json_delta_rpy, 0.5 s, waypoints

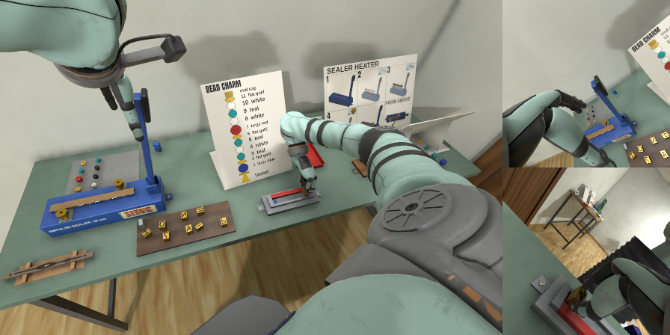R 324 -463 49, -18 5 -98, -93 30 19, 9, tips 13 24 104, 13 53 105, 6 38 53. L 435 -74 426, 0 0 -100, -100 0 0, 81, tips 13 10 103, 18 -89 104, 3 -90 105. Base. Camera 80 -49 661, 52 -40 -76, -59 -81 3

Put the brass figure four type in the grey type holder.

{"right": {"position": {"x": 2.4, "y": 0.5, "z": -5.6}, "rotation": {"roll": -1.0, "pitch": -3.1, "yaw": 0.0}, "grip": 0.00, "thumb": {"thumb_x": 0.9, "thumb_y": 8.5, "thumb_z": -2.0}, "index": {"index_x": 1.3, "index_y": -7.0, "index_z": -2.3}, "middle": {"middle_x": 0.0, "middle_y": 0.0, "middle_z": -0.1}}, "left": {"position": {"x": -0.6, "y": -0.2, "z": 0.2}, "rotation": {"roll": 0.0, "pitch": 0.1, "yaw": 0.0}}, "base": {"forward": -0.1, "left": -0.2, "turn_left": 0.0}}
